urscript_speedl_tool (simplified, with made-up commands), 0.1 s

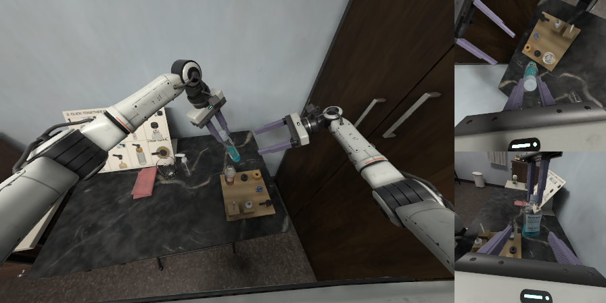R 131 427 442, -89 46 2, 0 -5 100, 100. L -16 396 442, 35 93 11, -61 31 -73, 33. Base. Head -4 48. Camera 1348, 0 74 67, 100 0 0

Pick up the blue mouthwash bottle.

right: speedl(in_tool([0.000, 0.000, 0.000, 0.00, 0.00, 0.00]), a=5)
right: rq_move(56)
left: speedl(in_tool([0.044, -0.046, -0.010, 0.09, 0.24, 0.64]), a=5)
left: rq_move(207)
set_base([0.000, 0.000, 0.00])
set_head([0.00, 0.00])
